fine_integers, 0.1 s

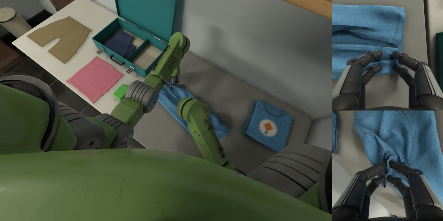R 343 -124 857, 32 -34 -89, -33 84 -44, 0, tips 18 -6 148, 18 9 147, -18 4 147, -18 -11 148. L 526 87 807, -20 15 -97, 60 80 0, 19, tips 18 17 147, 18 -18 147, -18 -19 146, -18 19 147. Base. Camera 86 10 1508, 34 7 -94, 20 -98 0
34271,-12448,85693,-5823,27684,-5964,0,1816,-581,14788,1842,911,14701,-1842,429,14747,-1842,-1098,14764,52574,8699,80688,-9108,-27484,-1143,1933,1814,1747,14690,1842,-1786,14680,-1842,-1932,14637,-1842,1887,14662,0,0,0

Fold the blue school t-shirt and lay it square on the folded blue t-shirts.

35049,-12907,86306,-5974,28082,-5293,0,1808,2285,13004,1842,-2867,12193,-1842,-3421,11957,-1842,2770,12214,53041,8469,80626,-9143,-27598,-1100,1917,1817,1760,14691,1842,-1785,14704,-1842,-2020,14708,-1842,2110,14730,3,-7,2
